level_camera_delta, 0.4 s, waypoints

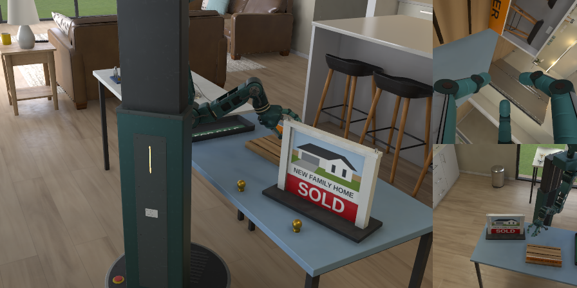R 335 695 1703, 91 41 10, 41 -91 4, 50, tips 0 -33 152, 29 17 152, -29 17 152. Base. Camera 890, 1 41 91, 100 -3 0

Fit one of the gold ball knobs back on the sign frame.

R430539469481441507501t500500500i500500500m499500500 B500500500
